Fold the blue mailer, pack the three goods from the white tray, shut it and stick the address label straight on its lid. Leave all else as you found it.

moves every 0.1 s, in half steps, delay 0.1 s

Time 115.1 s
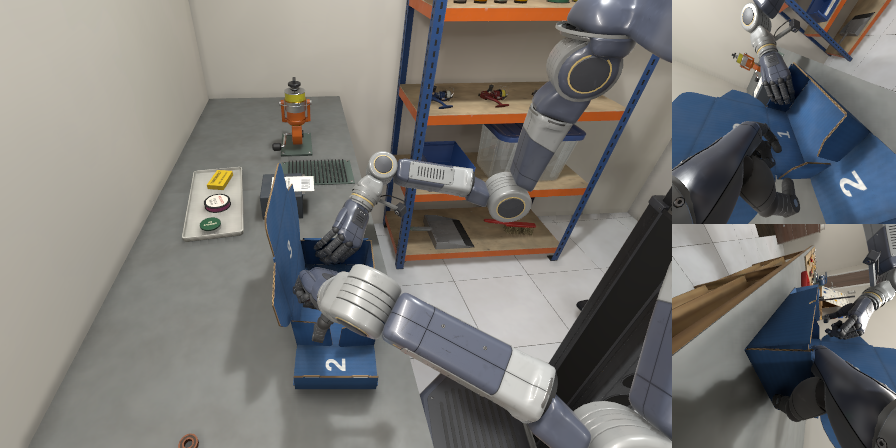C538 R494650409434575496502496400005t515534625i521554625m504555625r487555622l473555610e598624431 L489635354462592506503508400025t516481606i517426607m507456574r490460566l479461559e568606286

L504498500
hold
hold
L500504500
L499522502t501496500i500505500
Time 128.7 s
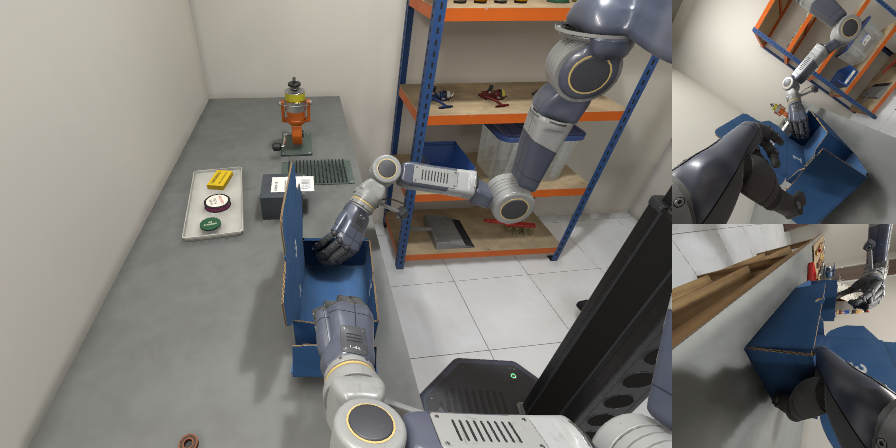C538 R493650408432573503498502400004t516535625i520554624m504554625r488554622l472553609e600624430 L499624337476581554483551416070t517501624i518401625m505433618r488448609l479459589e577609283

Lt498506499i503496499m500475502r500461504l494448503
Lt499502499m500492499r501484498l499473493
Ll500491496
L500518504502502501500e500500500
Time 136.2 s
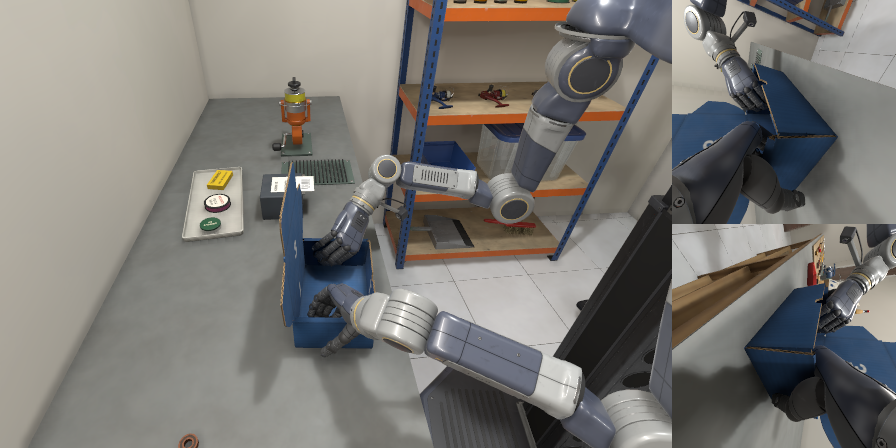C538 R493650408432573503498502400004t517535625i520554624m504554625r487554622l472553609e600624430 L494648357440580504496502400038t516495625i521442626m504443625r487448621l472446609e586618294

L497502488514510504500t500484499i500501499
L497504488514510504500t500484499
L496504490510508502500t500487500
L497504492t500491500
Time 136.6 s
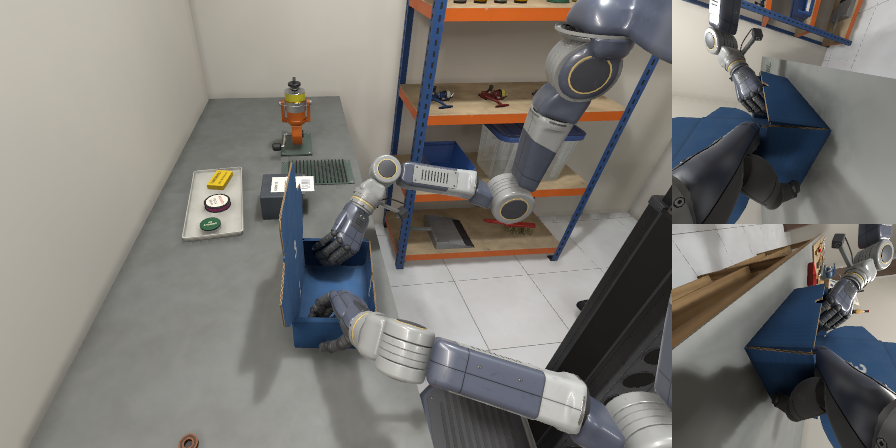C538 R493650408432573503497502400004t517535625i520554624m504554625r487554622l472553609e600624430 L493648356439577517488512401023t515479624i521440626m504442625r487445623l472447609e589618293

L496504494502500501500t500493500i500502500
L496504494t500492500
Rr501496499l500498499 L498504495t500493499i500505499m500502499r500503499l500498500
Lt501486496i499509496m500505498r501504498
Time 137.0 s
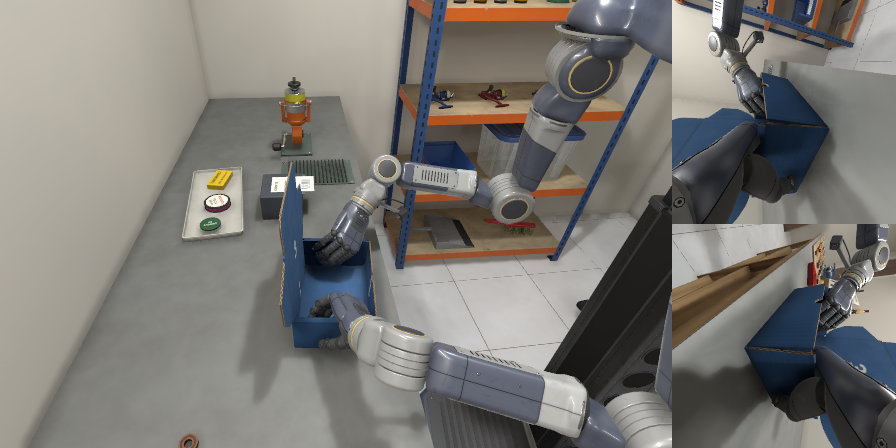C538 R493650408432573503497502400004t517535625i520554624m504554625r487554622l472553609e600624430 L493648356438576518487513402017t515472625i521439626m504441626r487445623l472446609e589618293

L497504497t502479493i499513495m500507497r501505498
Lt502479493i499513495r501505498
Lt502479493m501507498r501506498l500501500
hold
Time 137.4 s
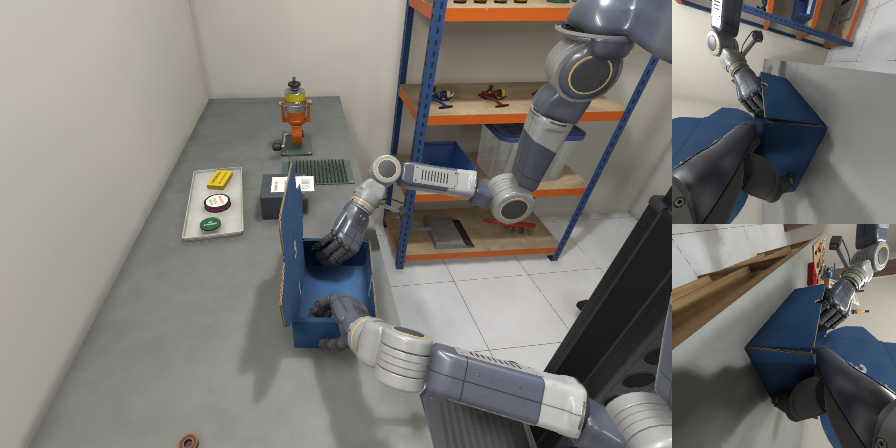C538 R493650408432573503498502400004t517535625i520554624m504554625r487553622l472553609e600624430 L493649355438577518487513402012t515470624i521442625m504443625r487445622l472445609e589618293

hold
Lt503480493m500506497r501506497l501502499
hold
L498504499
L497508497500500500500r500505498l500501500
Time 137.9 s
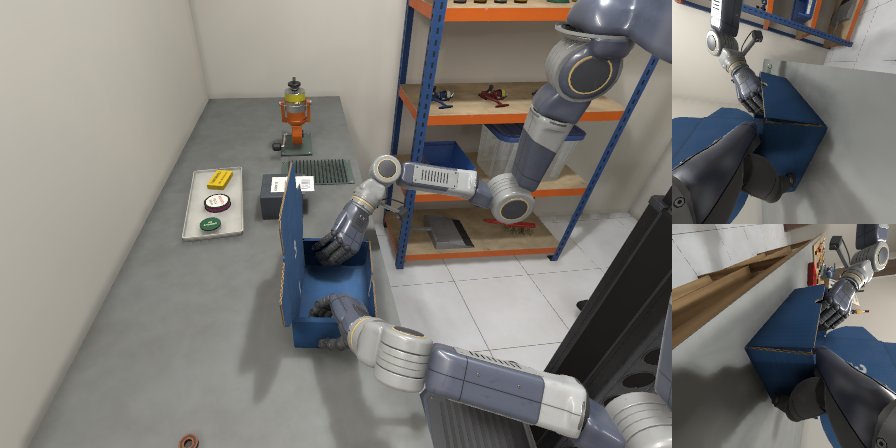C538 R493650408432573503498502400004t517535625i520554624m504554625r487553622l472553609e600624430 L493649355438577518487513402011t515469624i521443625m504444625r488446622l473446609e589618293

hold
L498508499
hold
hold
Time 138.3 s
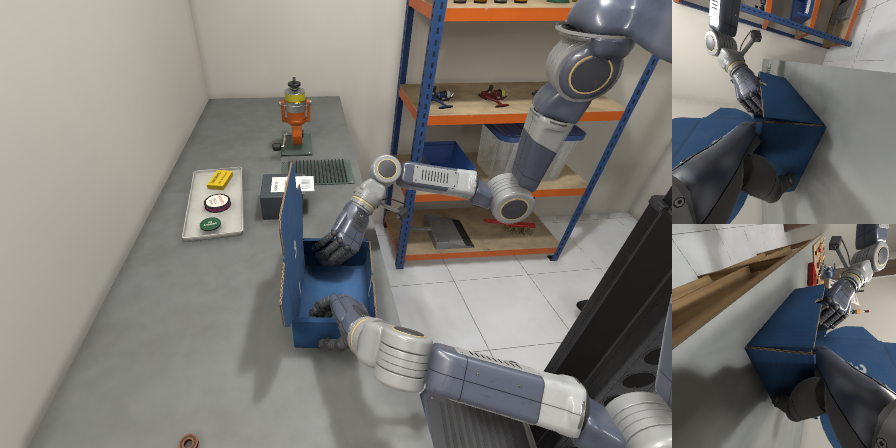C538 R493650408432573503498502400004t517535625i520554624m504554625r487553622l472553609e600624430 L493649355438577518487512402010t514469624i521444625m504444625r487446622l472446609e589618293

L497502497t505477492i500511496
L498498495t505472490i499514495m500507497r501506498
Lt505472489i499514494
Rr501495498 L497498497t505471488i499516493m500509496r501507497l501502499
Lm501509496
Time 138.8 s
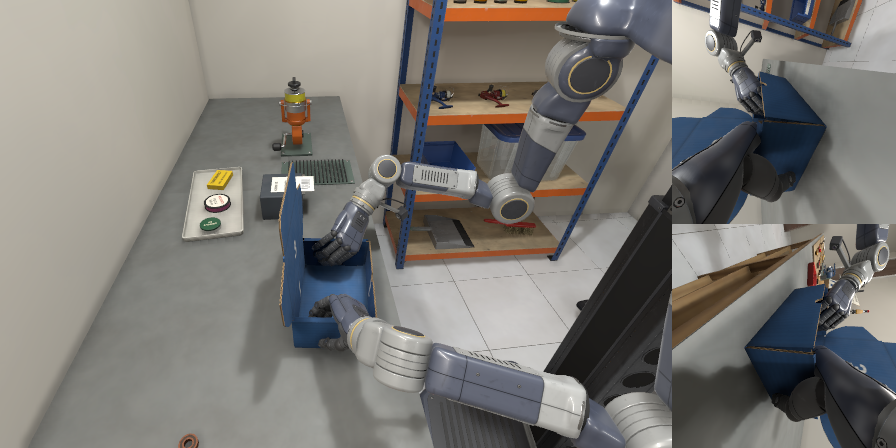C538 R493650408432573503498502400004t517535625i520554624m504554625r487553622l472553609e600624430 L493649355438577517487512402008t515468624i520444625m504444625r487446622l472446609e589618293

hold
hold
L499502502498496504500
L502506505492492508500
